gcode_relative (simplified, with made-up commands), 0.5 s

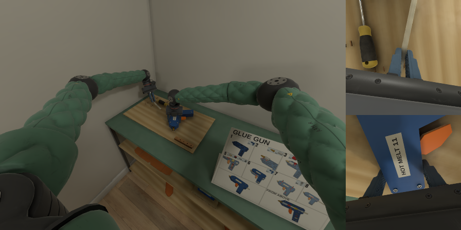R 790 257 838, 0 0 -100, 25 -97 0, 70. L 920 489 879, -29 -41 -86, -81 58 0, 10. Base. Head 20 40. Camera 148 36 1479, 71 26 -65, 34 -94 0

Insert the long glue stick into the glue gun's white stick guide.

T1 G91 G1 X-16.6 Y4.2 Z-0.2 A-0.1 B0.0 C20.1 S55.0
T2 G91 G1 X-0.3 Y-0.1 Z0.3 A0.0 B0.0 C0.0 S0.0
